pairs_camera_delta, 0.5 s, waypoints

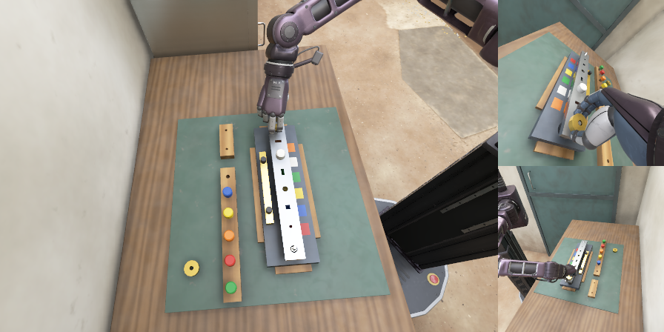R 69 -107 640, 4 45 89, -22 87 -44, 22, tips 10 22 104, 21 55 105, 6 58 105, -8 34 51, -18 33 46. Base. Camera 599, -3 -46 -89

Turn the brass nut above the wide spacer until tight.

position x=-2 y=-1 z=+0 rotation rx=+0.0 ry=+3.1 rz=+6.3 grip=-15 thumb thumb_x=+7 thumb_y=+30 thumb_z=-12 index index_x=-3 index_y=-14 index_z=-5 middle middle_x=-1 middle_y=-17 middle_z=-7 ring ring_x=+0 ring_y=+0 ring_z=-3 little little_x=+0 little_y=+0 little_z=-2 | base forward=+0 left=+0 turn_left=+0.1
